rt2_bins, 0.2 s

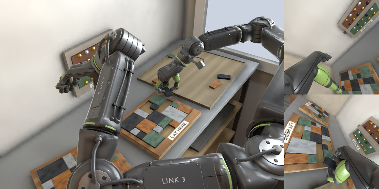R 484 -126 50, 4 5 -100, 58 81 7, 14, tips 17 27 107, 18 66 108, 7 45 63, -10 41 57, -21 41 52. L 513 259 275, 14 30 -94, -99 0 -15, 96, tips 15 12 123, 21 -106 124, 4 -106 125, -13 -107 122, -28 -104 102. Base. Camera 45 570 701, 50 -60 -63, -80 -60 -5

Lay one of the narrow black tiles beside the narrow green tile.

0 115 148 128 130 127 100 255 128 128 128 128 128 128 128 128 128 128 128 128 128 129 127 128 128 128 128 128 128 0 128 128 128 128 128 128 128 128 128 128 128 128 128 128 128 128 128 128
